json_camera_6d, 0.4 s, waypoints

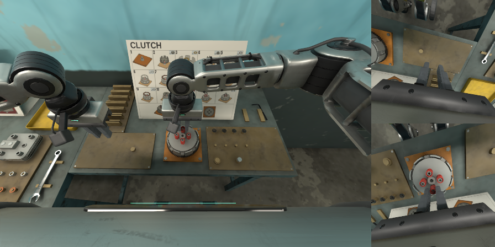R -9 13 472, 0 54 84, -100 0 0, 15. L -250 30 409, 0 54 84, -100 -1 0, 22. Base. Head 0 57. Camera 493, 0 -54 -84
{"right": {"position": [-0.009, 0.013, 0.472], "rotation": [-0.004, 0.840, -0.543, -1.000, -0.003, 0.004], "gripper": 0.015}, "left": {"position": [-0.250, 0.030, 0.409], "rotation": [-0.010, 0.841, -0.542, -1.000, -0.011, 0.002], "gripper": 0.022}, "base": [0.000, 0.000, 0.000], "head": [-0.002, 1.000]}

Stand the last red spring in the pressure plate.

{"right": {"position": [-0.009, 0.017, 0.479], "rotation": [-0.004, 0.840, -0.543, -1.000, -0.002, 0.004], "gripper": 0.000}, "left": {"position": [-0.250, 0.030, 0.409], "rotation": [-0.011, 0.841, -0.542, -1.000, -0.011, 0.002], "gripper": 0.022}, "base": [0.000, 0.000, 0.000], "head": [0.000, 0.998]}
